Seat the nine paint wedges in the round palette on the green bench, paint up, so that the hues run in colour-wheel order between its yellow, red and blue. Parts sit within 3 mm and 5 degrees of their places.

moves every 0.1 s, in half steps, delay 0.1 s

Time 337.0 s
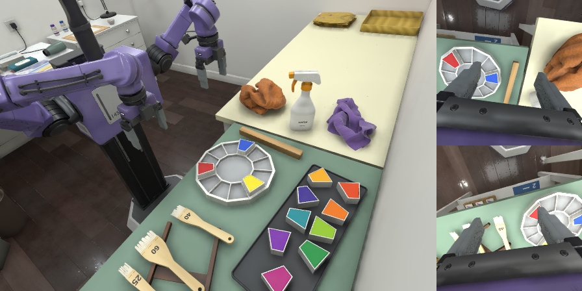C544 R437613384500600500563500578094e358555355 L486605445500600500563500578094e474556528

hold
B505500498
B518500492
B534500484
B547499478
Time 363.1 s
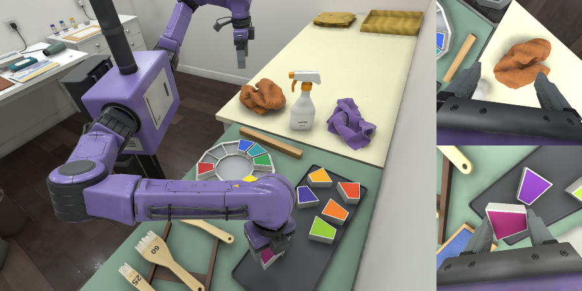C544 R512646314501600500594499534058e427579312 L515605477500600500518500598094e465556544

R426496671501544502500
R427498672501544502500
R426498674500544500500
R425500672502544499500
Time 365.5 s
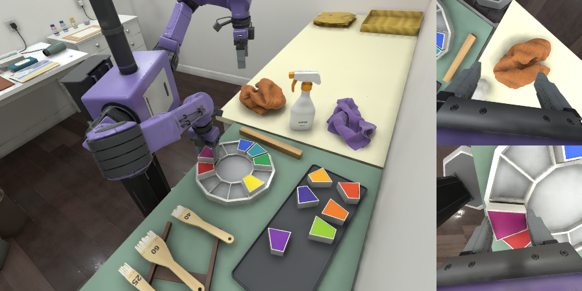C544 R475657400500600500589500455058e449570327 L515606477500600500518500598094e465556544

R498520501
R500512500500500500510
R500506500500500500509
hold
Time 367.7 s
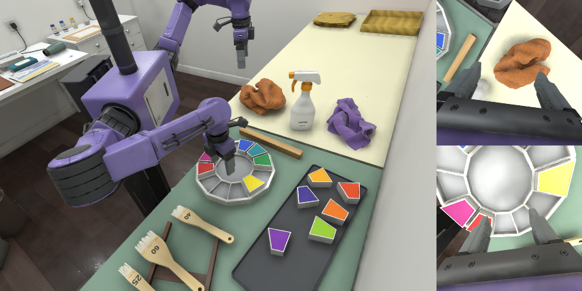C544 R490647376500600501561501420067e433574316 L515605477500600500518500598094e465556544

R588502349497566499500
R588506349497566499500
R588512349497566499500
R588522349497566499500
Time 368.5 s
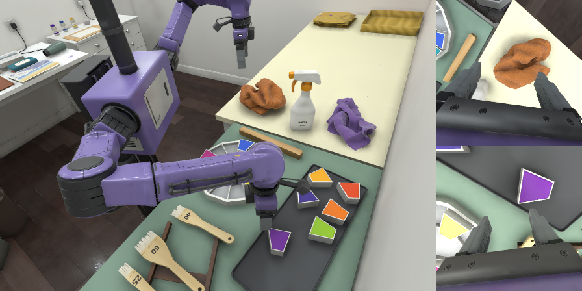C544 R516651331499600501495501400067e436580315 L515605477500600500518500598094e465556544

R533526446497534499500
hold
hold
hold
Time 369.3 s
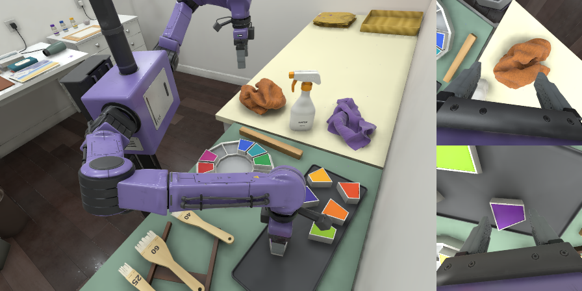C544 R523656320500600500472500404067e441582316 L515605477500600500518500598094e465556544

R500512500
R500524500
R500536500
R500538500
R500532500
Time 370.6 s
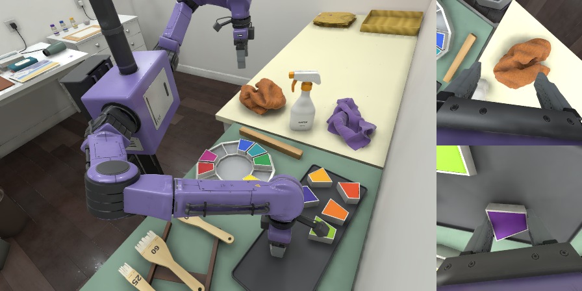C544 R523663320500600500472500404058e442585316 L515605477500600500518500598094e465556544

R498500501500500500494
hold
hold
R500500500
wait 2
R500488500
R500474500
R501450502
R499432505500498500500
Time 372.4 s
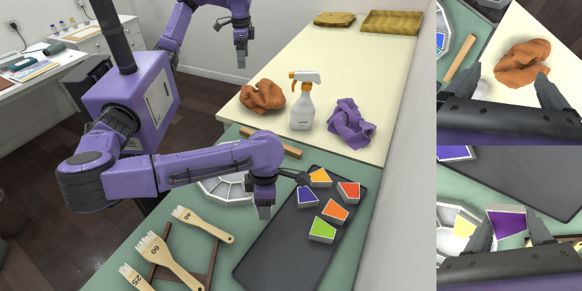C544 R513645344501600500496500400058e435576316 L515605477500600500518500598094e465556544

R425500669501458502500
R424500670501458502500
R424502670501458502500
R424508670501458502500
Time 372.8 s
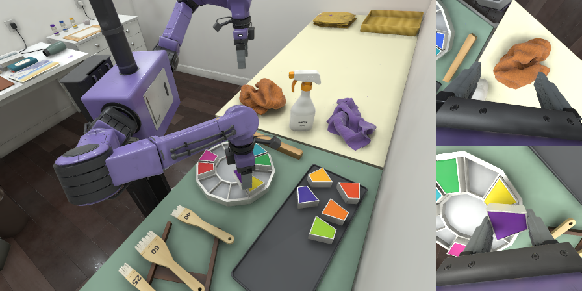C544 R503645366500600499515499401058e437573318 L515605477500600500518500598094e465556544

R424514670503458501500
R424520667503458501500
R431522652503460501500
R440524630503462501500
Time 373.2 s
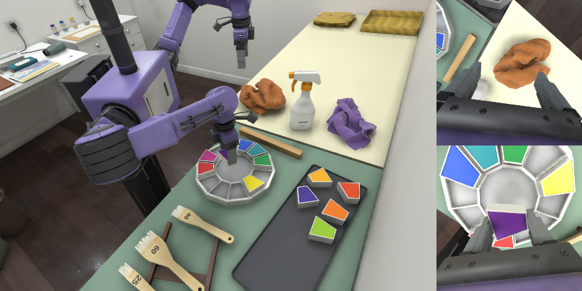C544 R491647394500600499539499408058e449568328 L515605477500600500518500598094e465556544

R456520595503470501500
R472516563503480501500
R485510534503488501500
hold
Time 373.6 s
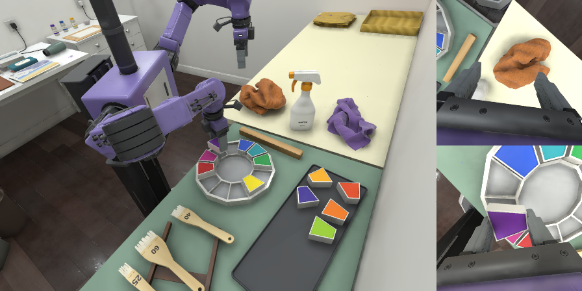C544 R484650409500600500553499415058e456568335 L515606477500600500518500598094e465556544

hold
hold
R498500501
hold
R498502501
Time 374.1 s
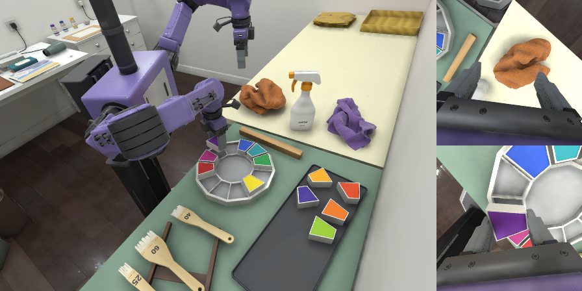C544 R484651410500600500554500416058e456568335 L515606477500600500518500598094e465556544

R500514500
R500530500
R500542500
R500546500
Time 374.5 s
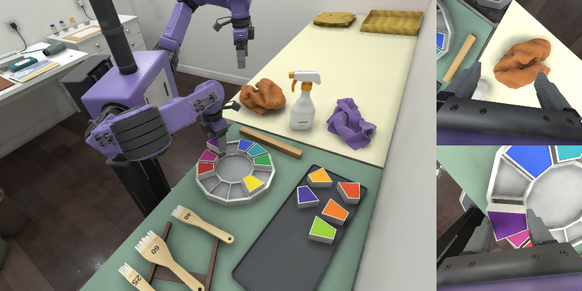C544 R483653410500600500554500416058e457569335 L515605477500600500518500598094e465556544

R498540501
R497532499
R498520501
R500512500498502501510
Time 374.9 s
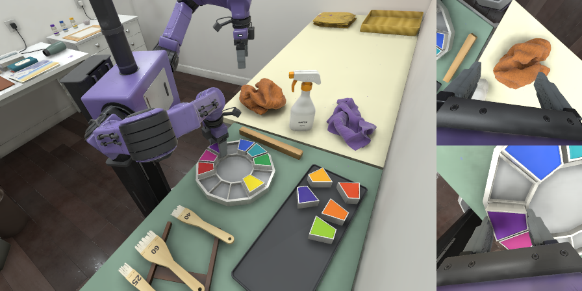C544 R483659410500600500554500416058e460571336 L515605477500600500518500598094e465556544

R500506500498500501509
hold
R500502500500500500500
hold
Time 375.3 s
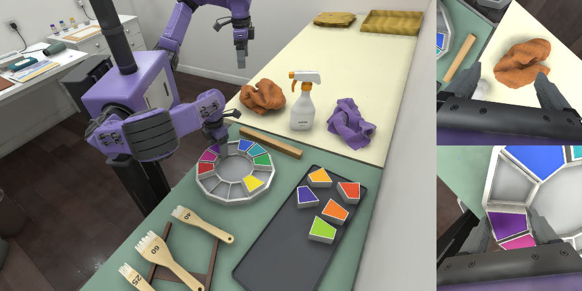C544 R483661410500600500554500416067e460572337 L515606477500600500518500598094e465556544

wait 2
R500486500
R500472500
R502452499
R504440495500502500500
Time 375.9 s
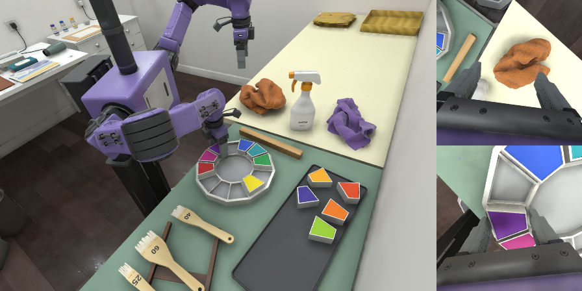C544 R484659410500600500554500416067e460571337 L515606477500600500518500598094e465556544

R520436483500506500500
R540442465500512500500
R571460440500518500500
R599478416500522500500
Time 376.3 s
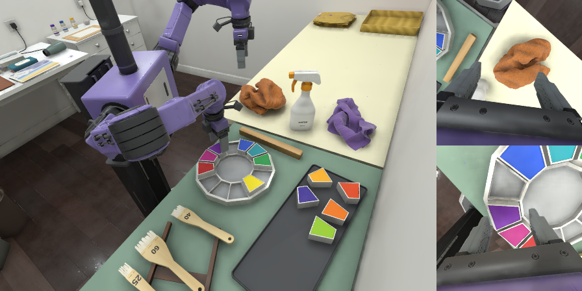C544 R487649407500600500551500414067e455568333 L515605477500600500518500598094e465556544

R620492397500526500500
R632498385500526500500
R638500380500526500500
R640500379497526499500
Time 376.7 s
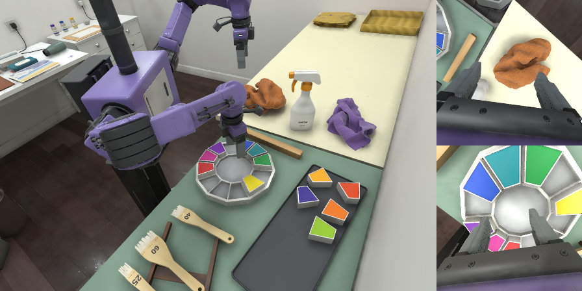C544 R502647395500600500541501409067e453570330 L515605477500600500518500598094e465556544

R640506379497528499500
R642512378497528499500
R640522379499528498500
R638528380499526498500
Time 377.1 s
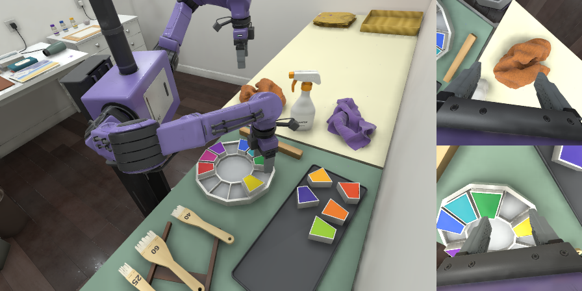C544 R524648377499600500527500404067e456573331 L515605477500600500518500598094e465556544

R625534392499526498500
R608536407499524498500
R577532434498520497500
R550524459
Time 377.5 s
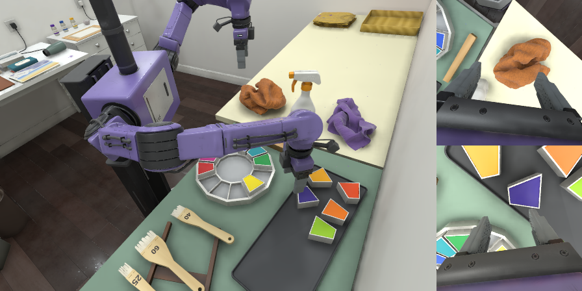C544 R543652360499600501514501401067e465580337 L515606477500600500518500598094e465556544

R525516479
R511508491499504498500
hold
hold
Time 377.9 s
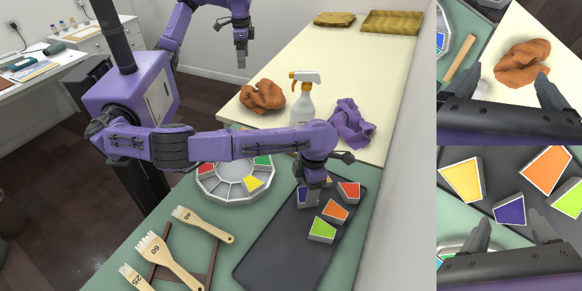C544 R549655354500600500508500400067e468584340 L515605477500600500518500598094e465556544

hold
hold
R500514500
R500526500
R500536500
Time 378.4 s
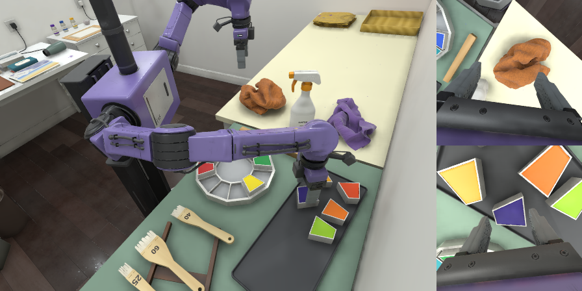C544 R550656354500600500508500400067e469585340 L515605477500600500518500598094e465556544

R502536499
R502530499
R500524500
R500514500
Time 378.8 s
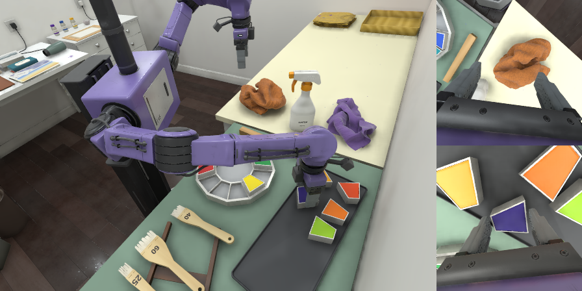C544 R550661354500600500508500400067e469587340 L515606477500600500518500598094e465556544

hold
hold
R500500500500500500486
hold
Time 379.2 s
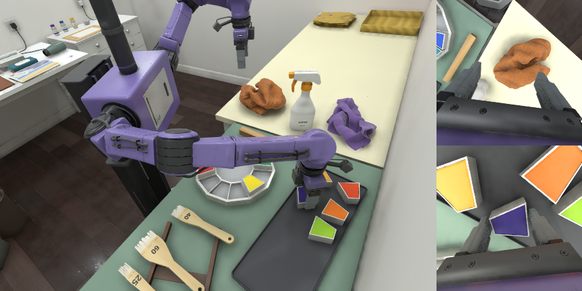C544 R550663354500600500508500400067e470588340 L515605477500600500518500598094e465556544

R500500500
hold
R500500500500500500494
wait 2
R500488500
R500474500
R500450500
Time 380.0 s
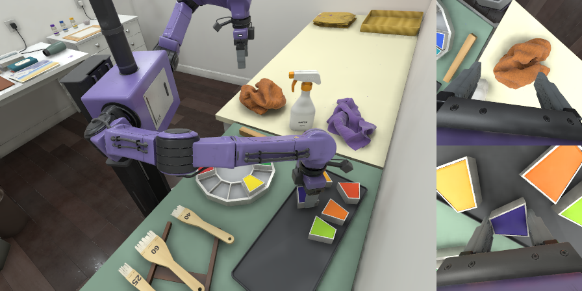C544 R550663354500600500508500400058e470588340 L515606477500600500518500598094e465556544

R498432501500496500500
R492420507500484500500
R486422515500468500500
R475436529500448500500
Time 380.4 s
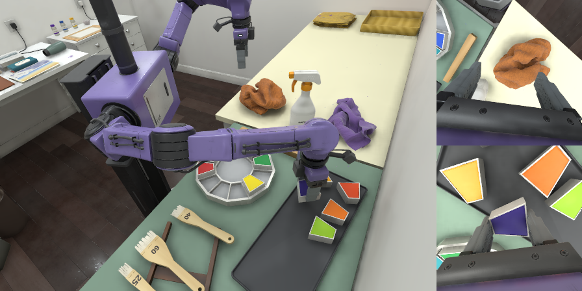C544 R550653355500600500512500401058e468584340 L515605477500600500518500598094e465556544

R463454540500432500500
R453472551500422500500
R449486555500418500500
R447494559500416500500
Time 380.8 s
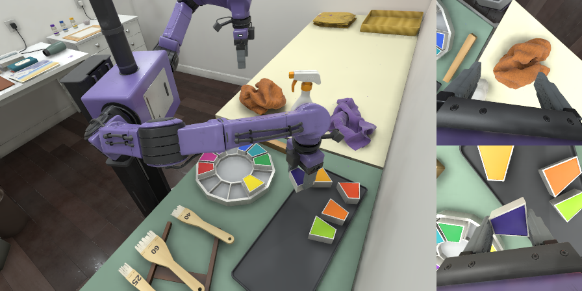C544 R544646360501600500545500411058e465578338 L515606477500600500518500598094e465556544

R445496560501416502500
R445498560501414502500
R445498560501414502500
R445500560500416500500
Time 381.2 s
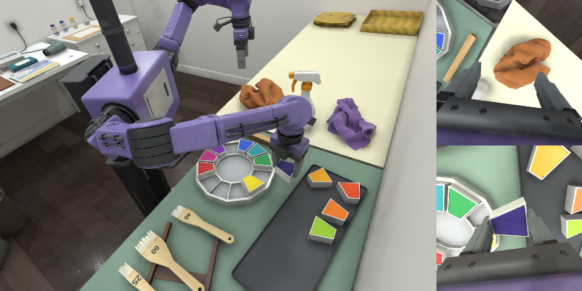C544 R536646370500600500579500439058e461575335 L515606477500600500518500598094e465556544

R443498561500416500500
R443498561500416500500
R445498560500416500500
R445498560500416500500
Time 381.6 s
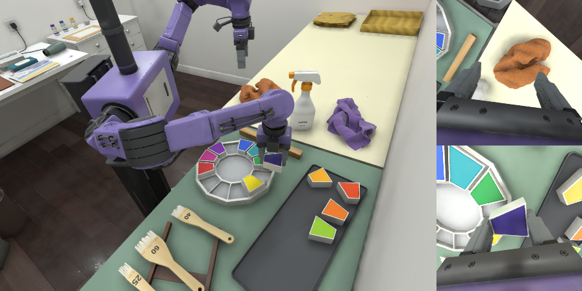C544 R528646379500600500598500480058e459573334 L515606477500600500518500598094e465556544

R445498560500416500500
R445500560499414503500
R445500560499414503500
R445498560500414500500
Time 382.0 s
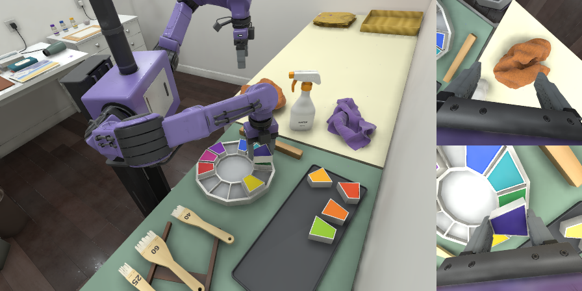C544 R518646389500600500595500530058e458571334 L515605477500600500518500598094e465556544

R445498560500416500500
R444498558500416500500
R444500558500416500500
R444502558501416502500
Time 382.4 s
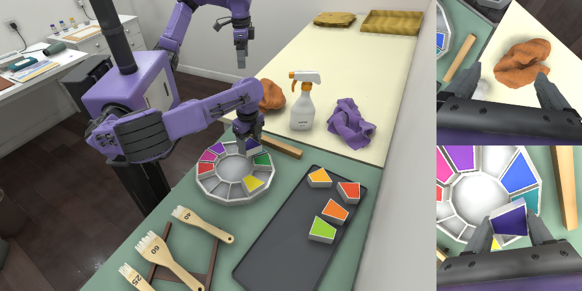C544 R510646398500600500573500569058e458570335 L515605477500600500518500598094e465556544

R445506560501416502500
R445510560501416502500
R447516559500416500500
R450518553500418500500
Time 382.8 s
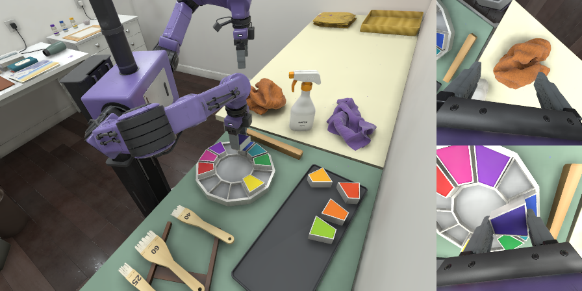C544 R502647406500600500541500591058e459569337 L515606477500600500518500598094e465556544

R457520546500422500500
R468516533500440500500
R480514521500458500500
R490508511500476500500
